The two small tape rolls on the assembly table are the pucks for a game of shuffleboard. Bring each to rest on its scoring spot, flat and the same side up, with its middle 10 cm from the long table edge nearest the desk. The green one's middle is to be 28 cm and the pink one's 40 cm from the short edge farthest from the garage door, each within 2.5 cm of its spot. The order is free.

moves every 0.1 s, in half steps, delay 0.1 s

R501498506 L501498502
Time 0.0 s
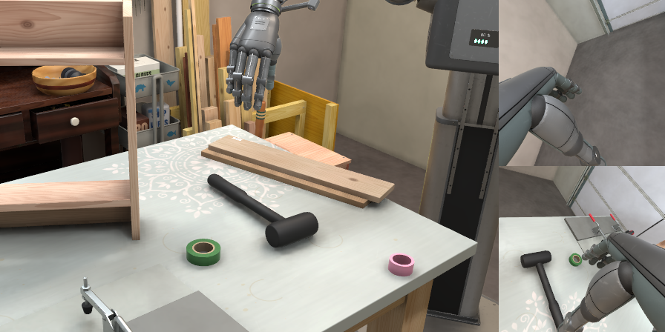C525 R513605564500600500474500403114t518487647i525624648m505625649r485625645l467623622e495537671 L742615452500600500526500597114t518513647i525376648m505376649r485375645l467377622e787604540

R498502501500504500500t500503501i500496501m500496500r500496500l500497501
R494508492500508500500t500505501i500495501m500495500r500495500l500497502
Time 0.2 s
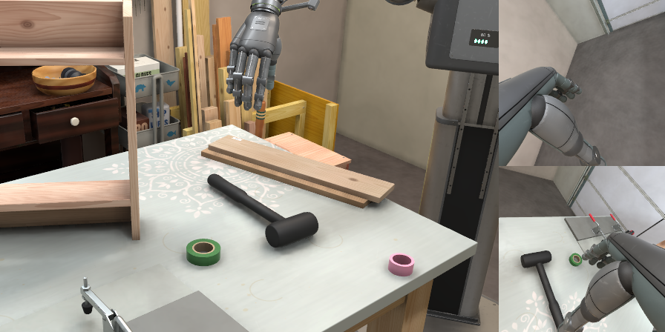C525 R513605564500600500474500403114t518487647i525624648m505624649r485625645l467623622e495537671 L742615452500600500526500597114t518513647i525376648m505376649r485375645l467377622e787604540

R489518481500514500500i500495500m500495500r500495500
R482528471500518500500t500504501i500498500m500499500r500497500l500498501
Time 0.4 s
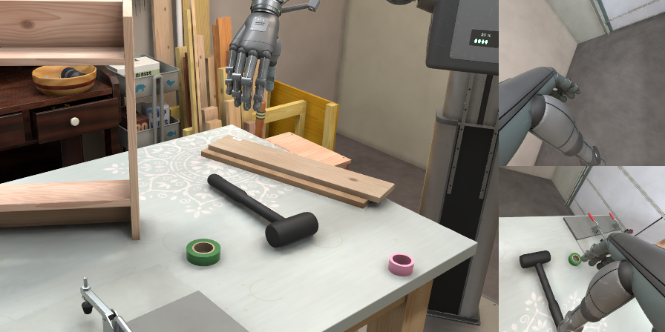C525 R512605563500600500472500404111t518491648i525619650m505620649r485621645l467620624e495542671 L742615452500600500526500597114t518513647i525376648m505376649r485375645l467377622e787604540

R481536463500522500500t500514502i500493501m500496500
R479540455500524500500t500501500i500501500m500499500
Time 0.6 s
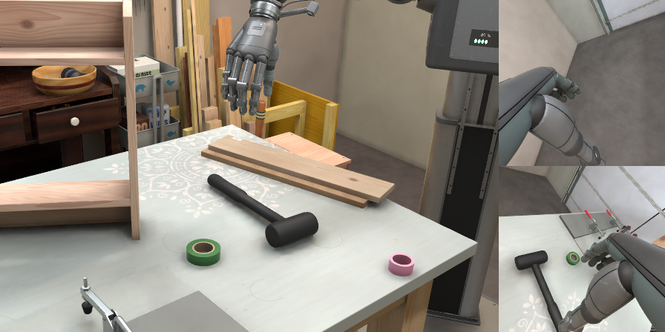C525 R511608561500600500467500406107t518494649i525618649m505620649r485619645l467619625e493554669 L742615452500600500526500597114t518513647i525376648m505376649r485375645l467377622e787604540

R477546447500530500500i500501500m500499500l500499501
R474552439501534502500i500503499
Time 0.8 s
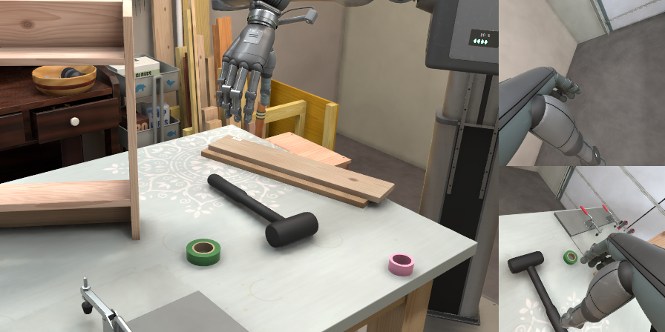C525 R509611557501600500461500408101t518498649i525616650m505618649r485619645l467618625e493569664 L742615452500600500526500597114t518513647i525376648m505376649r485375645l467377622e787604540

R470560430501538502500l501500500
R467568423501542502500
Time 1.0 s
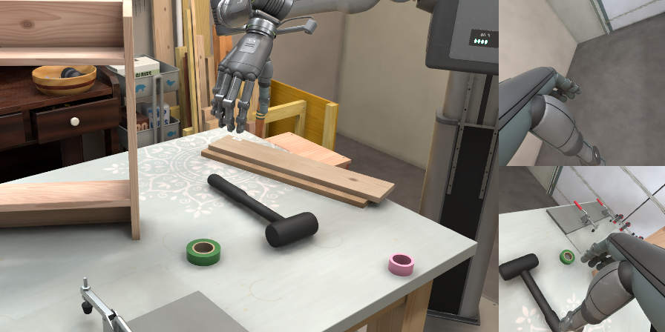C525 R507615552501600500453500412106t518494648i525617649m505618649r485619645l467618625e495583657 L742615452500600500526500597114t518513647i525376648m505376649r485375645l467377622e787604540

R463574416499546503500l500501500
R461578412499550503500
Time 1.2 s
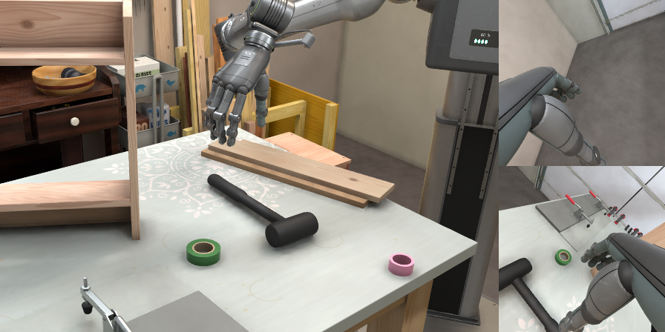C525 R503622544501600500441501419106t518494648i525618649m505618649r485619645l467619625e502602643 L742615452500600500526500597114t518513647i525376648m505376649r485375645l467377622e787604540

R461580410499552503500
R458582409501552502500
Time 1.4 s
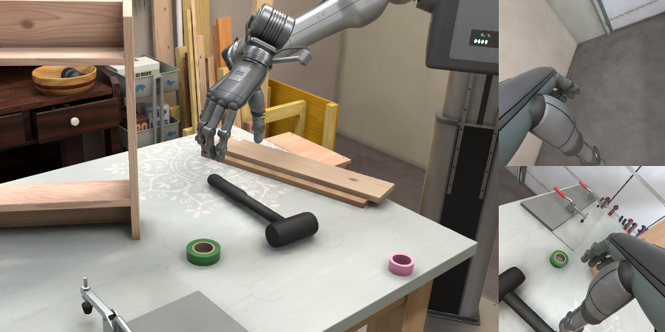C525 R501626539501600500433500426106t518494648i525618649m505618649r485619645l467617625e505607638 L742615452500600500526500597114t518513647i525376648m505376649r485375645l467377622e787604540

R458584409501552502500
R458584409501552502500
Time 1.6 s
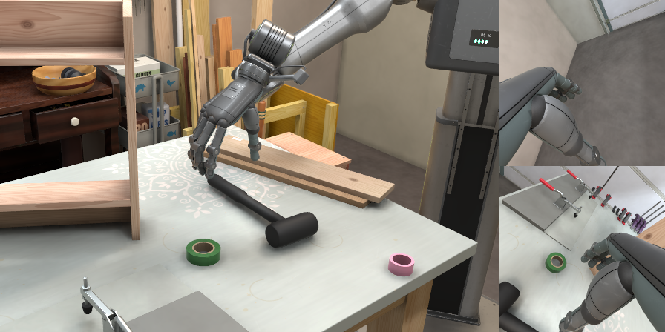C525 R497634530501600500421501439106t518494648i525618649m505618649r485619645l467617626e516619623 L742615452500600500526500597114t518513647i525376648m505376649r485375645l467377622e787604540

R459584411500552504500
R457584412500552504500
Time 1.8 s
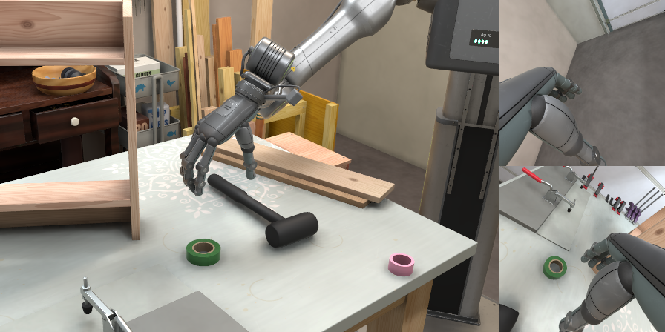C525 R494639524502600500415502447106t518494648i525618649m505618649r485619645l467617626e519621619 L742615452500600500526500597114t518513647i525376648m505376649r485375645l467377622e787604540

R460580419500548504500
R465574428500540504500
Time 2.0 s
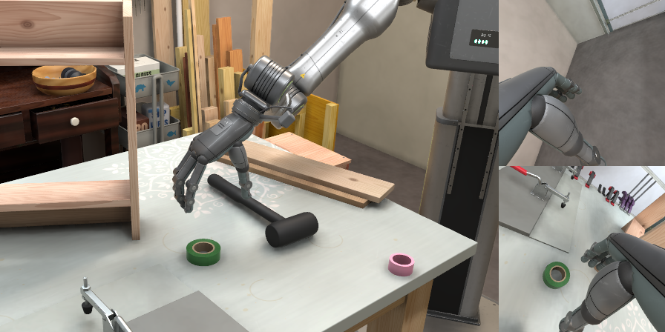C525 R491646517501600500409501459106t518494648i525618649m505618649r485619645l467617626e525624610 L742615452500600500526500597114t518513647i525376648m505376649r485375645l467377622e787604540

R472560445500528504500
R479546464
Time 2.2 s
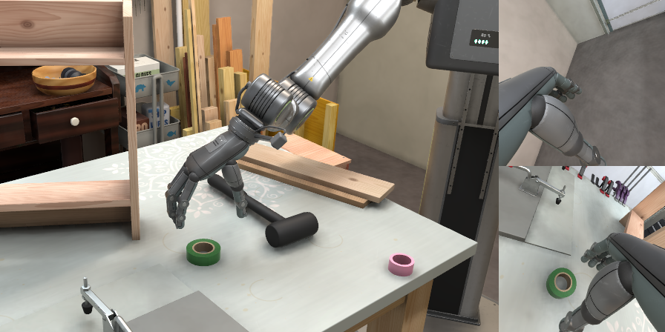C525 R489651511501600501405501469106t518494648i525618649m505618649r485619645l467617626e530624602 L742615451500600500526500597114t518513647i525376648m505376649r485375645l467377622e787604540

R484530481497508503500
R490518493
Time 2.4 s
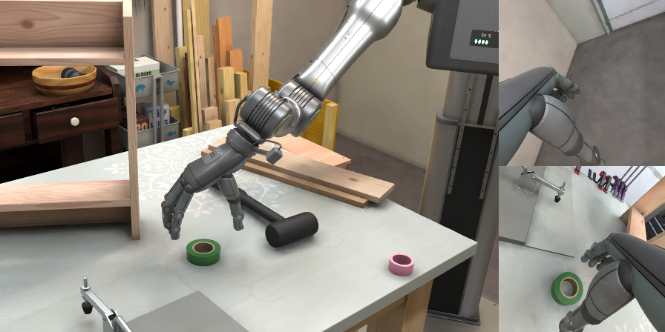C525 R487656508501600501404501474106t518494648i525618649m505618649r485619645l467617626e534624596 L742615451500600500526500597114t518513647i525376648m505376649r485375645l467377622e787604540

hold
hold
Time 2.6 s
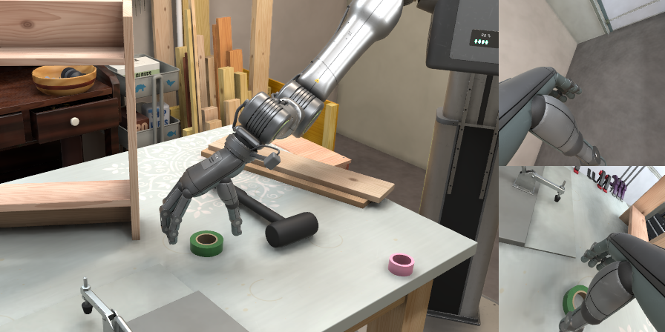C525 R487657507500600500403500474106t518494648i525618649m505618649r485619645l467617626e534624596 L742615452500600500526500597114t518513647i525376648m505376649r485375645l467377622e787604540

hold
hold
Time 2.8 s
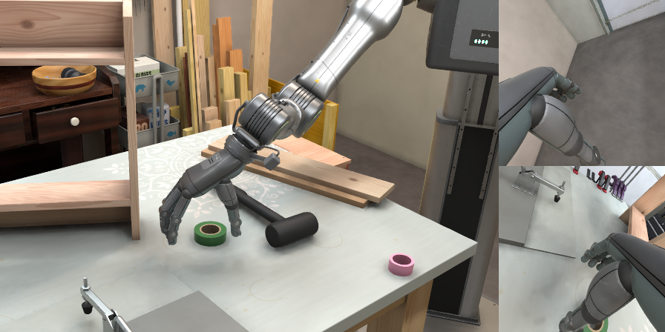C525 R487657507500600500403500474106t518494648i525618649m505618649r485619645l467617626e534624596 L742615452500600500526500597114t518513647i525376648m505376649r485375645l467377622e787604540

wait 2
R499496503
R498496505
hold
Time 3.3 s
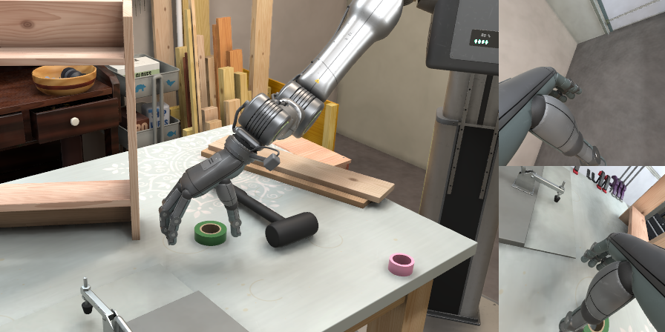C525 R487657507500600500403500474106t518494648i525618649m505618649r485619645l467617626e534624596 L742615452500600500526500597114t518513647i525376648m505376649r485375645l467377622e787604540

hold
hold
